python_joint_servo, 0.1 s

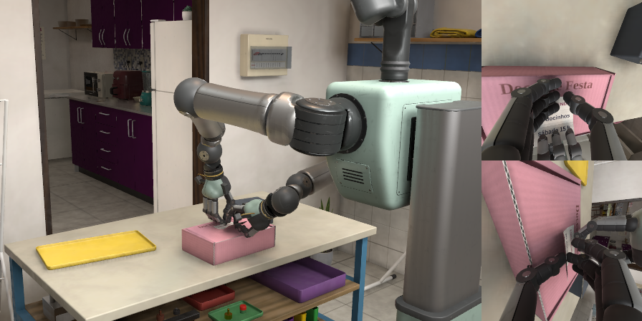R joints 60 15 -100 107 -14 -91 113, 539 60 935, 84 2 -54, 54 1 84, 0, tips 0 -1 142, 23 25 146, 0 13 143, -23 24 146. L joints 99 17 -122 77 -48 19 -114, 625 54 940, 4 -26 -97, 0 -97 26, 4, tips 0 11 145, 23 -10 146, 0 -11 147, -23 -10 146. Torso joints 800. Base. Camera -703 1094 1484, 75 -63 -21, -64 -77 1
right.servo_j([1.046, 0.259, -1.743, 1.867, -0.242, -1.583, 1.972])
right.gripper.move(0.000)
right.move_thumb(0.000, -0.001, 0.142)
right.move_index(0.023, 0.025, 0.146)
right.move_middle(0.000, 0.013, 0.143)
right.move_ring(-0.023, 0.024, 0.146)
left.servo_j([1.730, 0.297, -2.122, 1.347, -0.842, 0.331, -1.995])
left.gripper.move(0.004)
left.move_thumb(0.000, 0.011, 0.145)
left.move_index(0.023, -0.010, 0.146)
left.move_middle(0.000, -0.011, 0.147)
left.move_ring(-0.023, -0.010, 0.146)
torso.move(0.800)
base.move(0.000, 0.000, 0.000)

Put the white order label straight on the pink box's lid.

right.servo_j([1.051, 0.257, -1.755, 1.861, -0.241, -1.580, 1.979])
right.move_thumb(0.000, 0.001, 0.141)
right.move_middle(0.000, 0.005, 0.140)
right.move_ring(-0.023, 0.023, 0.146)
left.servo_j([1.713, 0.289, -2.128, 1.327, -0.832, 0.329, -2.003])
left.move_middle(0.000, -0.010, 0.146)
